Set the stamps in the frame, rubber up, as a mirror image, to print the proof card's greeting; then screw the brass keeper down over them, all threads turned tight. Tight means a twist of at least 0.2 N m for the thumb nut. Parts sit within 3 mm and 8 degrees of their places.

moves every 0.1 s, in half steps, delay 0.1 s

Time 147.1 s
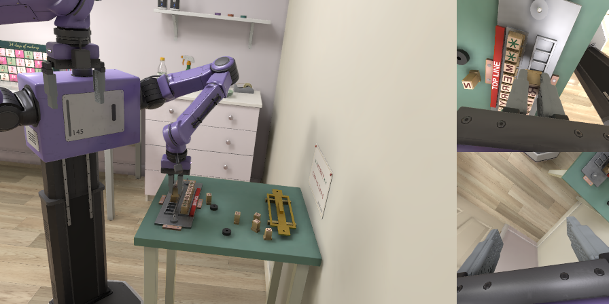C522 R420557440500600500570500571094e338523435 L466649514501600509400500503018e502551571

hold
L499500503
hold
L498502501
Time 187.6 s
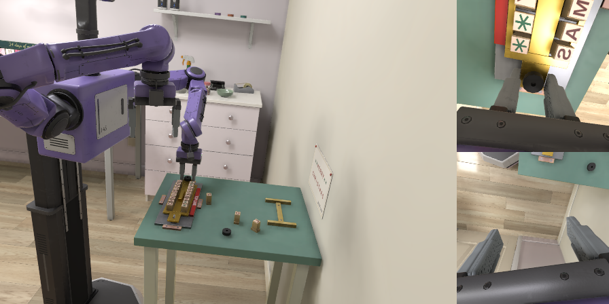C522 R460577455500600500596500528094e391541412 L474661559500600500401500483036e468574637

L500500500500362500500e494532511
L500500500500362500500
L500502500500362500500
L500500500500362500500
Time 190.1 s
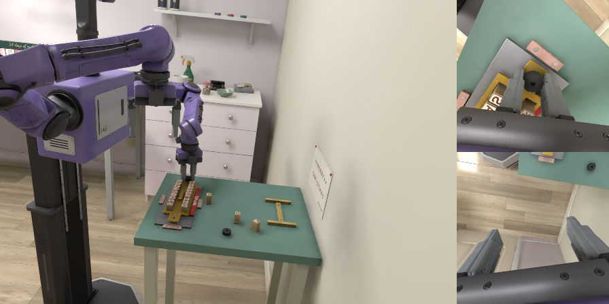C522 R460577455500600500596500528094e391542412 L474661559500600500594500533028e464590641

L498500501500620500500
L500500500500632500500
L501500502500636500500
L501500502500638500500
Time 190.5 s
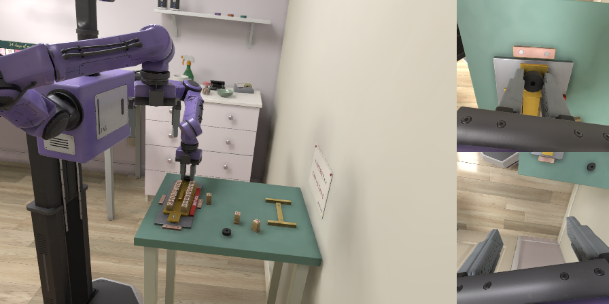C522 R460577455500600500596500528094e391541412 L474661559500600500593500463028e465587641

L501500502500638500500
L500500500500638500500
L500500500500638500500e506480495
L500500500500638500500
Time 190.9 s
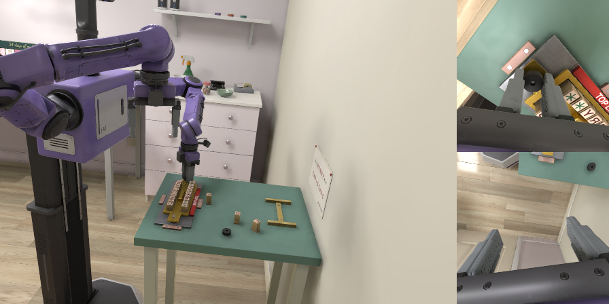C522 R460577455500600500596500528094e391542412 L474661560500600500535500406028e466582640

L500500500500638500500
L500500500500638500500
L500500500500638500500
L500500500500638500500
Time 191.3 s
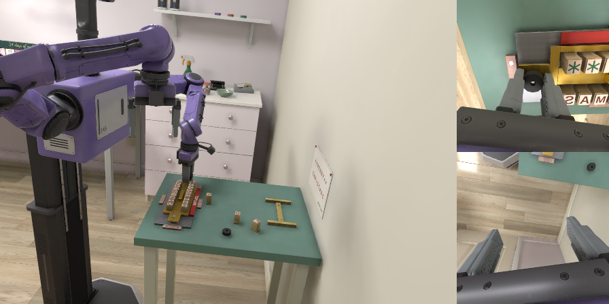C522 R460577455500600500596500528094e391542412 L474661560500600500453500411028e467578639

L500500500500638500500e506480489
L500500500500638500500
L500500500500638500500
L500500500500638500500
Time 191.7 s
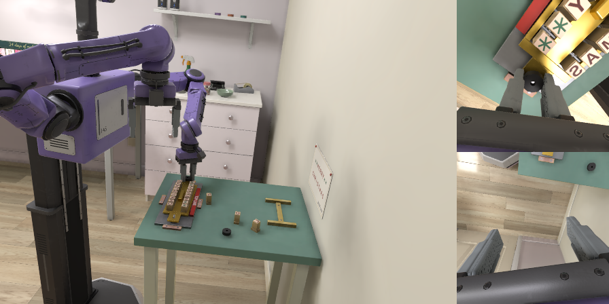C522 R460577455500600500596500528094e391542412 L474661560500600500403500475028e468574637

L499500498500638500500
L499500498500638500500e507476486
L500500500500638500500
L500500500500638500500
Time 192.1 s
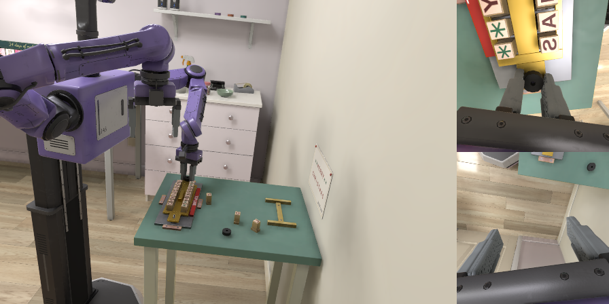C522 R460577455500600500596500528094e391542412 L474661560500600500417500556028e469569635

L500500500500638500500
L500500500500638500500e503476488
L500500500500638500500
L500500500500638500500
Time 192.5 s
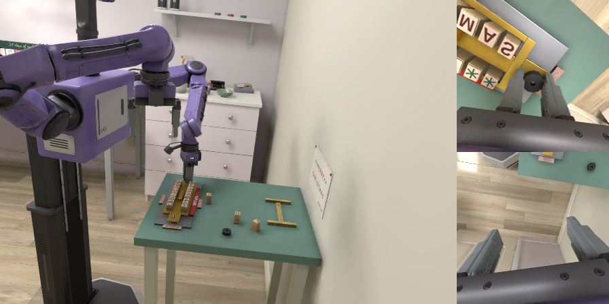C522 R460577455500600500596500528094e391542412 L474661559500600500486500599028e470565632

L500500500500634500500
L500500500500622500500
L500500500500602500500
L501500502500564500500
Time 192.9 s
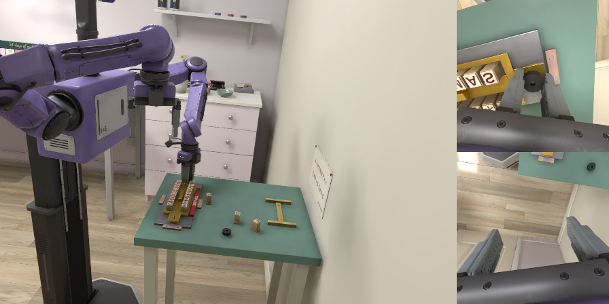C522 R460577455500600500596500528094e391542412 L474661559500600500560500580028e470560629

L501498502500532500500
hold
hold
hold
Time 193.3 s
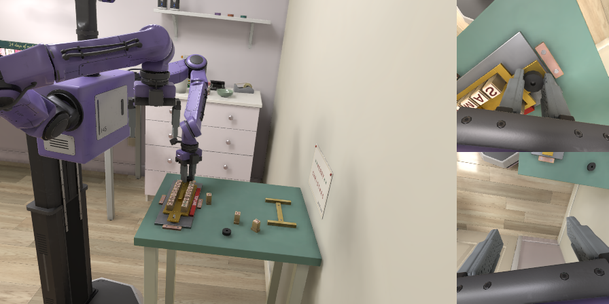C522 R460577455500600500596500528094e391542412 L474661560500600500575500566028e470559629

hold
hold
L498498501
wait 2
L498498501500500500510
L498498501500500500509
L500498500
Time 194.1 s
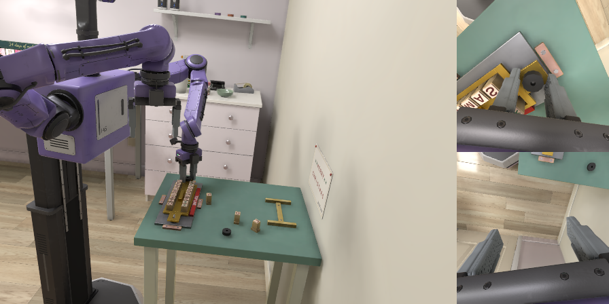C522 R460577455500600500596500528094e391542412 L474661560500600500575500566037e470559629

hold
L500500500500482500500
L500500500500454500500e500516509
L500500500500420500500
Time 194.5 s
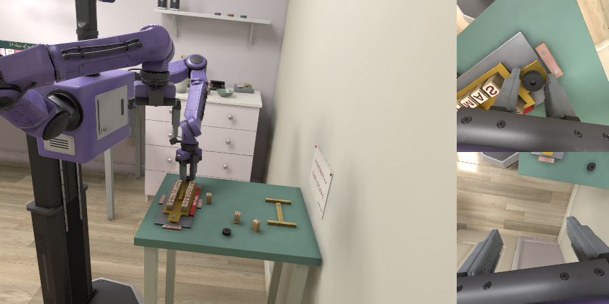C522 R460577455500600500596500528094e391542412 L474661560500600500568500573037e470559630

L500500500500392500500
L500500500500374500500
L500500500500366500500
L500500500500362500500
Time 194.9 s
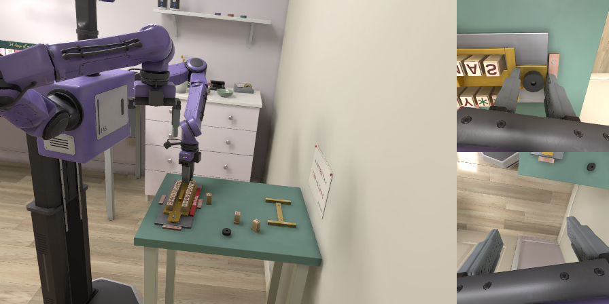C522 R460577455500600500596500528094e391542412 L474661560500600500504500600037e470564632

L500500500500362500500e496532515
L500500500499362498500
L498500501499362498500
L498500501500362500500
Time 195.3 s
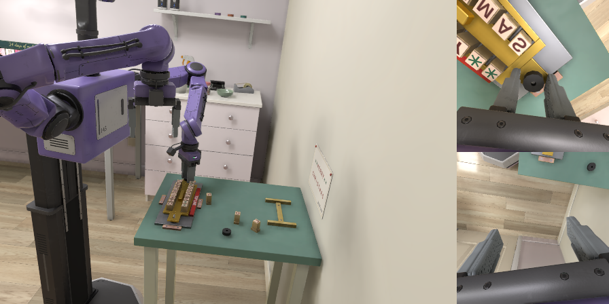C522 R460577455500600500596500528094e391542412 L474661560500600500429500570037e469569635

L500500500500362500500
L500500500500362500500e494530511
L500500500499362498500
L500500500500362500500
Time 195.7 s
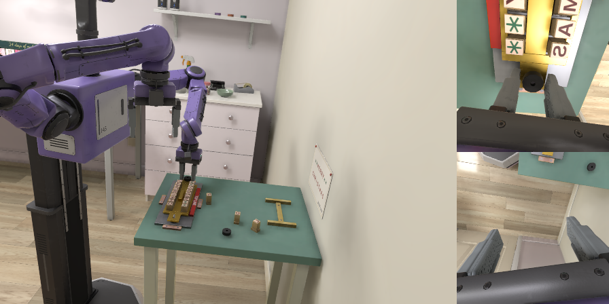C522 R460577455500600500596500528094e391542412 L474661560500600500400500494037e468574637

L500500500500362500500
L500500500500362500500
L500500500500362500500
Re499500498 L500500500500362500500e492530510
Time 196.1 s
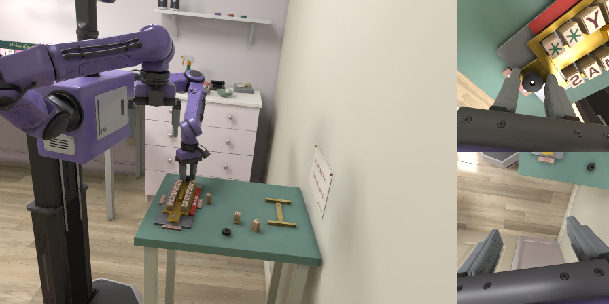C522 R460577455500600500596500528094e391542412 L474660560500600500438500421037e467578638

L500500500500362500500
L498500501500362500500
L500500500502362499500
L500500500502362499500
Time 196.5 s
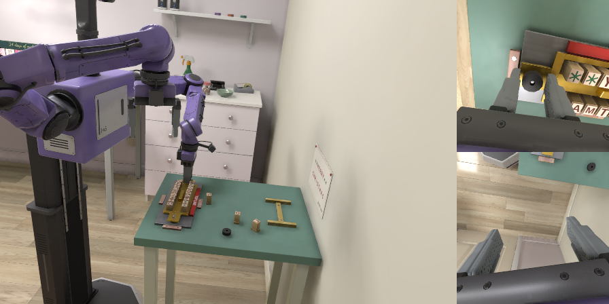C522 R460577455500600500596500528094e391542412 L474660560500600500517500401037e466582640

L500500500500362500500
L500500500499362498500
L500500500500362500500e491526509
L500500500500362500500
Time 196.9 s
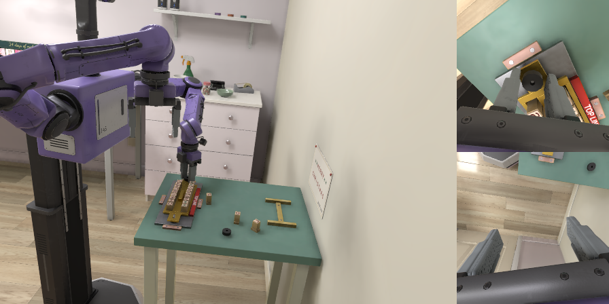C522 R460577455500600500596500528094e391542412 L474660560500600500585500447037e465586641

L500500500500362500500
L500500500500372500500
L500500500500388500500
L500500500500418500500
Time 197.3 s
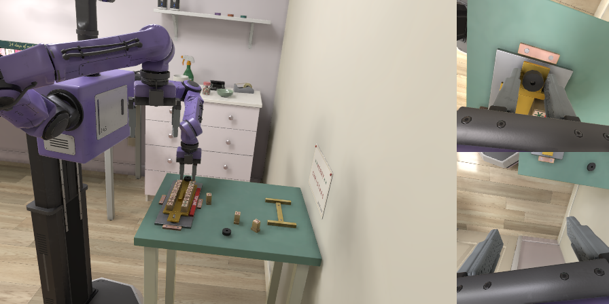C522 R460577455500600500596500528094e391542412 L474660560500600500598500522037e464590641

L498500501500452500500
hold
hold
L500500500
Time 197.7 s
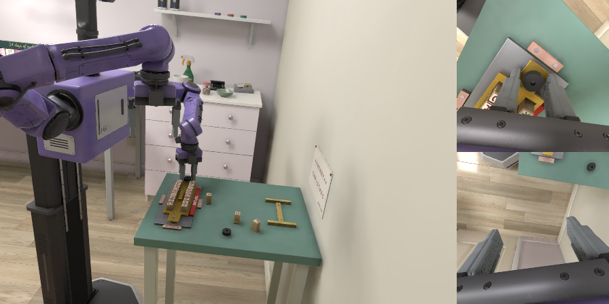C522 R460577455500600500596500528094e391542412 L474661560500600500591500542037e463591642

hold
hold
hold
L500502500
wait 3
L500500500500500500463
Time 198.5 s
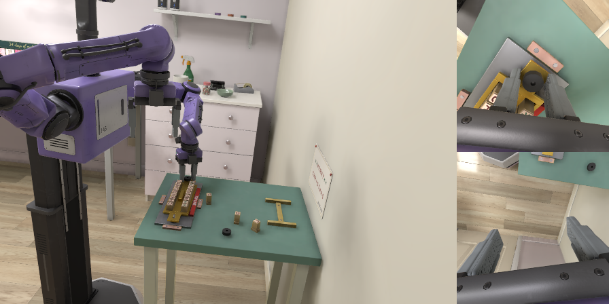C522 R460577455500600500596500528094e391542412 L474661560500600500591500542037e463591642

hold
hold
hold
L500500500500506500500
L500500500500530500500
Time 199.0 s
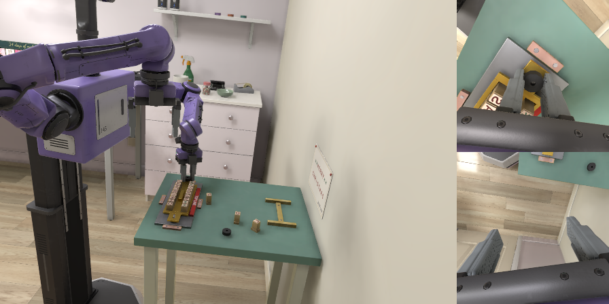C522 R460577455500600500596500528094e391542412 L474661560500600500591500542027e463591642

L500500500500562500500
L500500500500596500500e504490498
L500500500500620500500
L501500502500632500500
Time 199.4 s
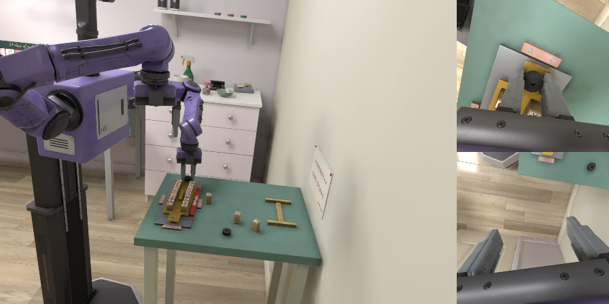C522 R460577455500600500596500528094e391542412 L474661560500600500600500503027e464589641

L501500502500636500500
L501500502500636500500
L500500500500638500500
L500500500500638500500
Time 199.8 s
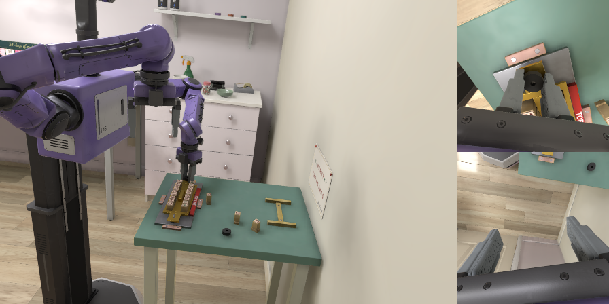C522 R460577455500600500596500528094e391542412 L474661560500600500570500429027e465585640

L500500500500638500500
L500500500500638500500e505484496
L500500500500638500500
L500500500500638500500
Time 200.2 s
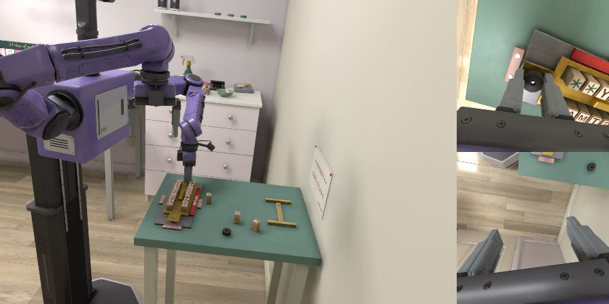C522 R460577455500600500596500528094e391542412 L474661560500600500494500400027e466581640

L500500500500638500500
L500500500500638500500
L500500500500638500500
L500500500500638500500
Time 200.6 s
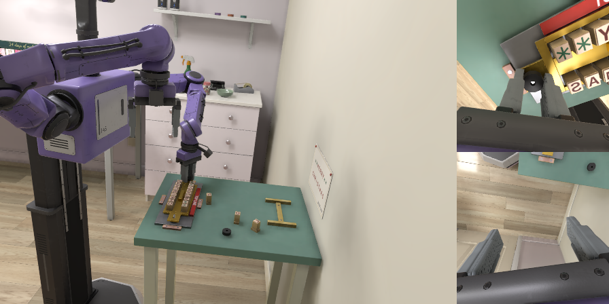C522 R460577455500600500596500528094e391542412 L474661560500600500421500438027e468576638

L500500500500638500500
L500500500500638500500e505478491
L500500500500638500500
L500500500500638500500
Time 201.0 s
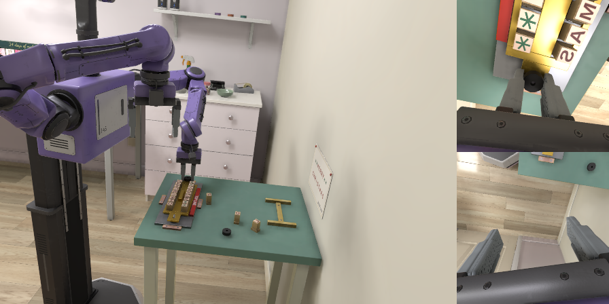C522 R460577455500600500596500528094e391542412 L474661560500600500401500517027e469572636

L500500500500638500500
L500500500500638500500
L498500501500638500500
L498500501500638500500e503476488
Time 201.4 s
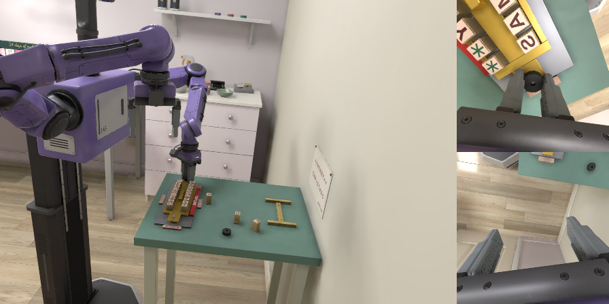C522 R460577455500600500596500528094e391542412 L474661560500600500446500584026e469567634

L498500501500640500500
L500500500500640500500
L498500501500640500500
L498500501502628499500
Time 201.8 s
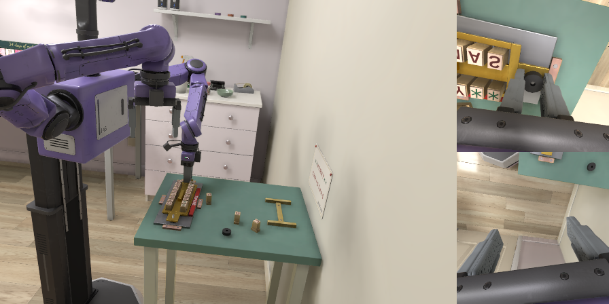C522 R460577455500600500596500528094e391542412 L475661560500600500524500597027e470562631

L498500501502608499500e503482488
L499500498500570500500
hold
hold
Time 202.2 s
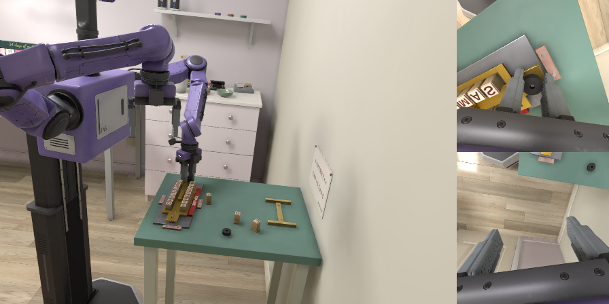C522 R460577456500600500596500528094e391542412 L474661560500600500573500568027e470560630

hold
L497500495500500500500
hold
hold
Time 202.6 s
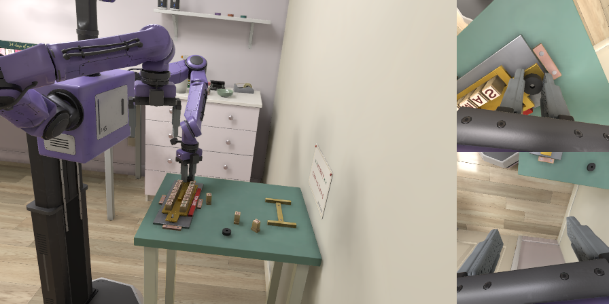C522 R460577456500600500596500528094e391542412 L474661560500600500575500566027e470560630

L497500495500500500510
hold
hold
hold
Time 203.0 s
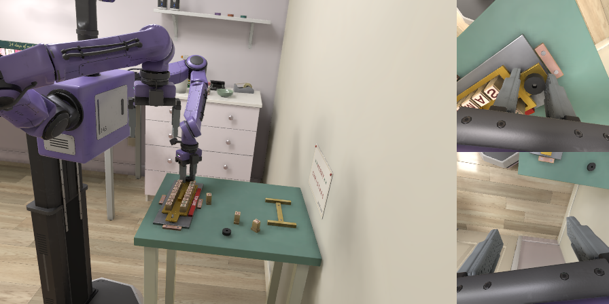C522 R460577455500600500596500528094e391542412 L474661559500600500575500566037e470560629

L501500502500494500500
L501500502500470500500
L501500502500438500500
L500500500500404500500
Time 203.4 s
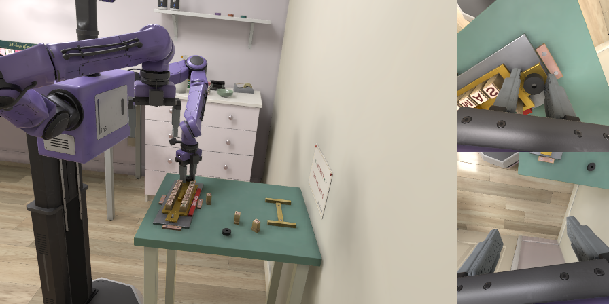C522 R460577455500600500596500528094e391542412 L474661560500600500564500577037e470560630

L500500500500380500500
L500500500500368500500
L500500500499364498500
L500500500500362500500e495532522
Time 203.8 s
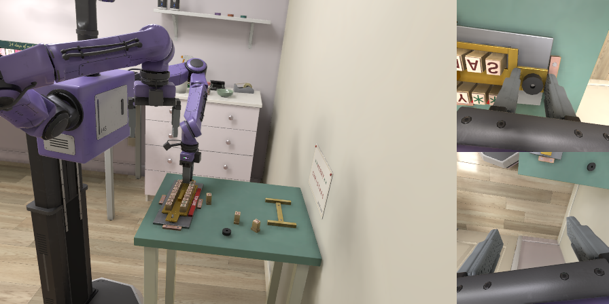C522 R460577455500600500596500528094e391542412 L474661560500600500494500600037e470564632

L500500500500362500500
L500500500500362500500
L500500500499362498500
L500500500499362498500
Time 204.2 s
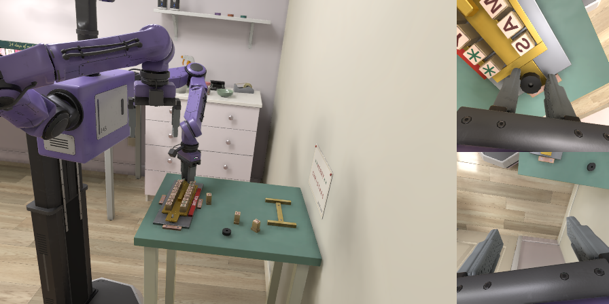C522 R460577455500600500596500528094e391542412 L474661560500600500422500562037e469570635

L500500500499362498500
L498500501500362500500
L500500500500362500500e494530511
L500500500500362500500
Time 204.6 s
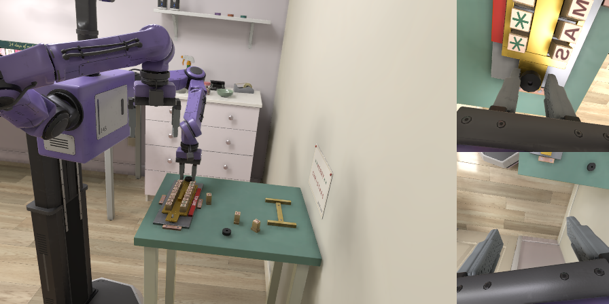C522 R460577455500600500596500528094e391542412 L474661560500600500401500483037e468574637

L500500500500362500500
L500500500500362500500
L500500500499362498500
L500500500500362500500
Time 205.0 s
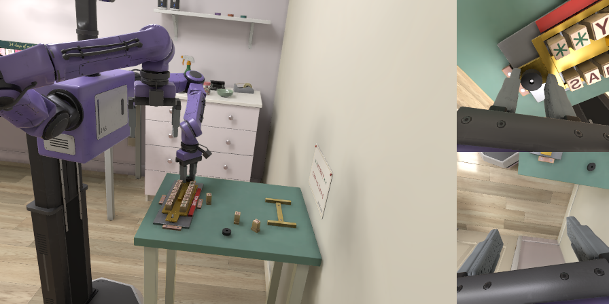C522 R460577455500600500596500528094e391542412 L474661560500600500447500415037e467578639

L500500500500362500500e493526508
L500500500500362500500
L500500500500362500500
L500500500500362500500
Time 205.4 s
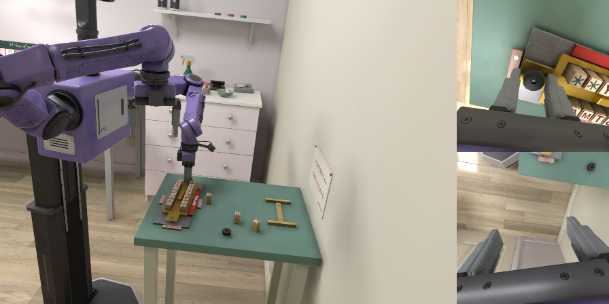C522 R460577455500600500596500528094e391542412 L474661560500600500527500404037e466583640

L500500500500362500500
L500500500502362499500e494526505
L498500501500362500500
L498500501500362500500
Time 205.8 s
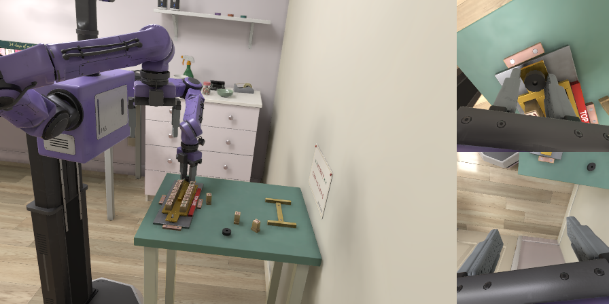C522 R460577455500600500596500528094e391542412 L474661560500600500590500456037e465587641

L500500500500366500500
L500500500500380500500
L500500500500400500500
L500500500500436500500
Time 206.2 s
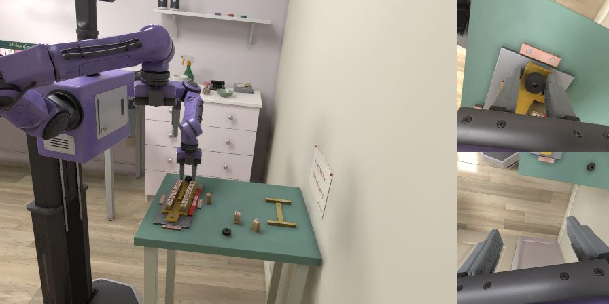C522 R460577455500600500596500528094e391542412 L474661560500600500596500529037e463590642

L500500500500468500500
hold
hold
hold
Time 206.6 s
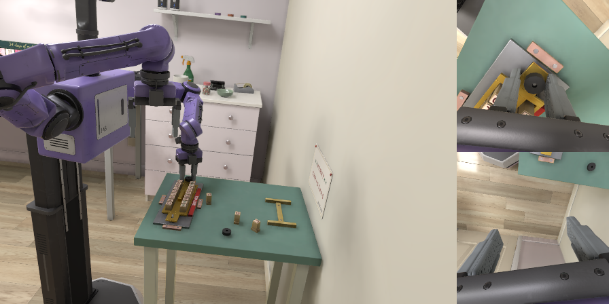C522 R460577455500600500596500528094e391542412 L474661560500600500591500542037e463591642

L502500499500500500463
L506500499500506500500
L504500498500532500500
L504500498500564500500
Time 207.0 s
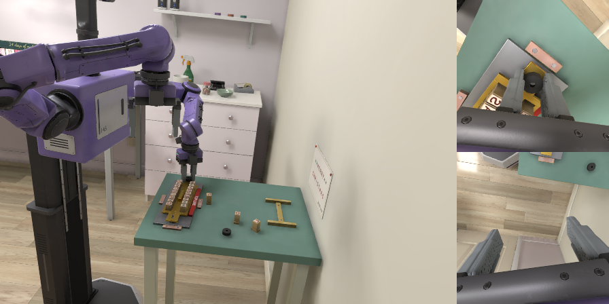C522 R460577455500600500596500528094e391542412 L475661560500600500593500538028e463591641

L499500498500600500500e505490496
L499500498500626500500
L497500499500638500500
L497498499500640500500
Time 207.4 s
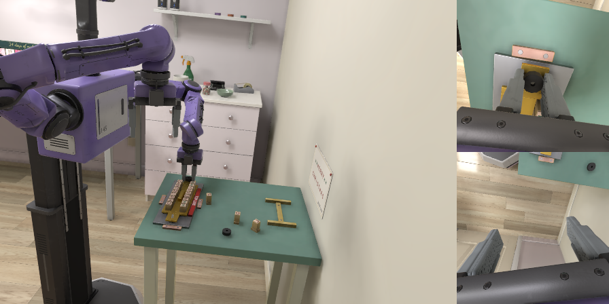C522 R460577455500600500596500528094e391542412 L475661560500600500596500473027e464588641

L497498499500644500500
L497498499500646500500
L498498501500646500500
L498498501500644500500e506482493
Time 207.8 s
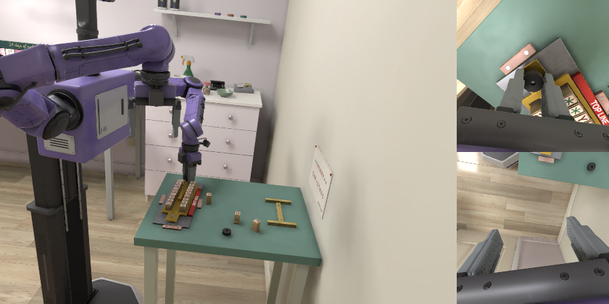C522 R460577455500600500596500528094e391542412 L475661559500600500543500410027e466583640

L498498501500644500500
L500500500500644500500
L502500499500644500500
L501500497500644500500
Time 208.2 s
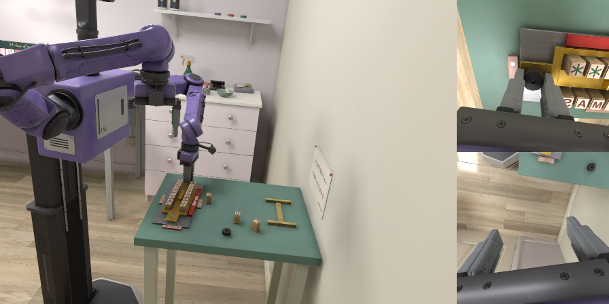C522 R460577456500600500596500528094e391542412 L475661560500600500461500408028e467580639

L500498496500644500500
L500498496500646500500
L497498497500644500500e506476489
L496498495500640500500
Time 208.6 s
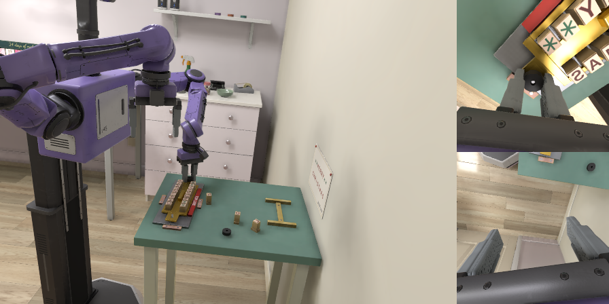C522 R461577455500600500596500528094e391542412 L476661560500600501405501469028e468575637

L495498498498628501500
L495498498499608503500
L495498498501570502500
hold
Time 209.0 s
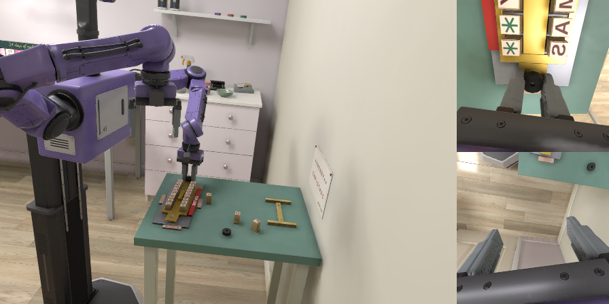C522 R460577455500600500596500528094e391542412 L476661560500600500406500533027e469571636

hold
hold
hold
L496498500498504501510
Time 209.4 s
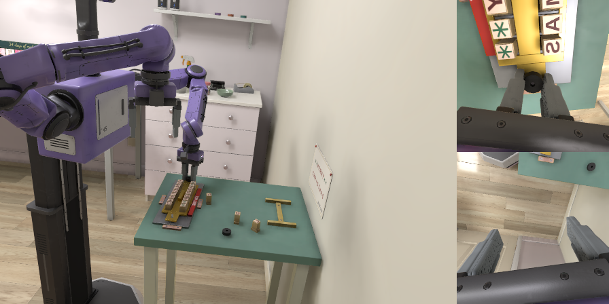C522 R460577455500600500596500528094e391542412 L476661560500600501407500537027e469571635

hold
hold
hold
hold
